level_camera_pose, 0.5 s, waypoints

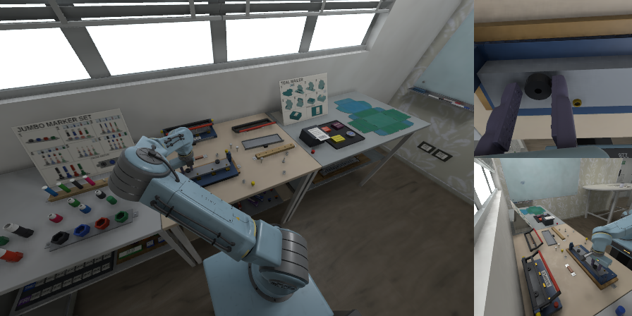R -235 607 516, -1 100 1, 84 0 54, 32. Head -23 46. Camera 669, 0 72 70, 100 0 0
R441652379499600501584500554032 E500500

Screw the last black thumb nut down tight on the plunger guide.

R438652381500600500500500600032
